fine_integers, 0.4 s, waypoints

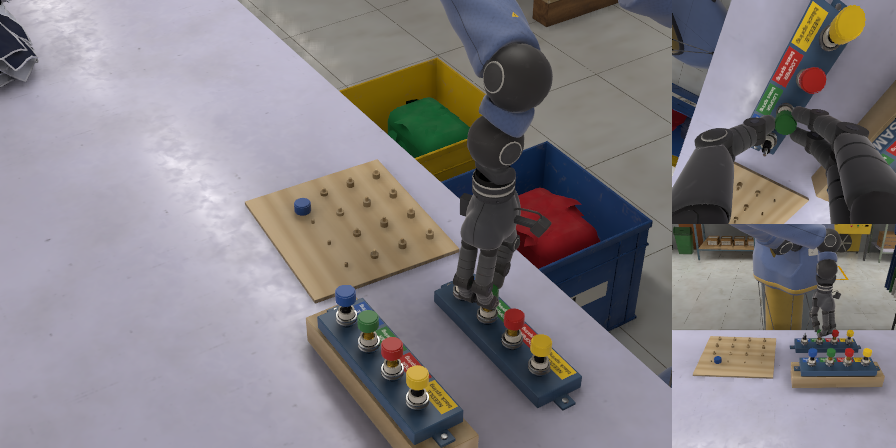R 617 -471 995, 0 1 -100, 98 -20 0, 19, tips 0 -22 177, 15 19 178, -15 19 178. Base. Camera 1848 -162 2124, -71 -32 -62, -38 92 -4
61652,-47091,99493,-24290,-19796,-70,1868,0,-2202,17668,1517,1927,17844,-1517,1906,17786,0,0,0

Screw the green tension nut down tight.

61652,-47091,99493,-25286,-18493,-70,2901,0,-2729,17681,1517,2592,17869,-1517,2568,17816,4,-5,-5
